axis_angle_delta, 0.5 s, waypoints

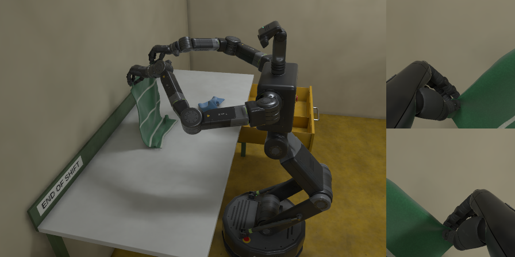R 710 -143 1197, 56 7 -82, 82 11 57, 1, tips 13 37 125, 18 54 126, 4 51 126, -12 47 122, -28 49 109. L 710 106 1196, 56 -8 -83, -82 13 -56, 0, tips 16 -38 125, 22 -52 126, 4 -52 126, -13 -47 122, -27 -49 109. Base. Camera -59 1486 1932, 26 -79 -56, -96 -29 -5

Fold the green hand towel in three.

right position: 2.4 -0.1 11.8; rotation: 0.13 -0.99 0.01 12.5; gripper: 0.0; thumb: 0.5 2.4 -0.9; index: 0.1 -1.7 -0.7; middle: 0.1 -0.7 -0.4; ring: 0.0 0.1 0.0; little: 0.0 0.1 0.0
left position: 2.4 0.0 11.8; rotation: -0.18 -0.98 -0.01 12.6; thumb: 0.1 -2.4 -1.0; index: -0.2 1.5 -0.6; middle: 0.1 0.7 -0.4; ring: 0.0 0.0 0.0; little: 0.0 -0.1 0.0
base: 0.0 0.0 0.0
